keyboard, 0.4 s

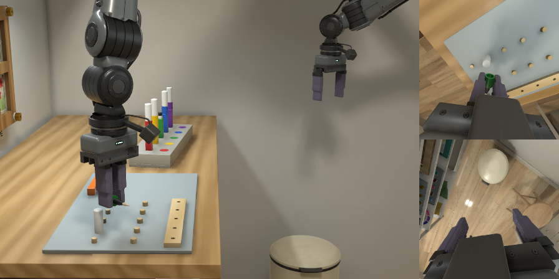R 367 297 1733, 0 100 0, 77 0 64, 94. L -176 358 974, 0 100 0, 63 1 78, 19. Base. Camera 437, 0 25 97, 100 0 0

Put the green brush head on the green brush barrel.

L> d4 r4 w41 e17 x9
